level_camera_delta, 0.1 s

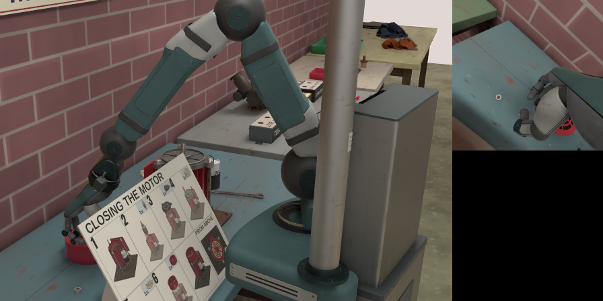R -274 633 1129, 22 96 -19, -92 27 30, 12, tips 17 28 106, 18 66 108, 6 44 74. Base. Camera 720, 1 34 94, 100 -2 0

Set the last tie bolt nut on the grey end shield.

R485531467499495499499t500500500i500500500m500500500 B500500500
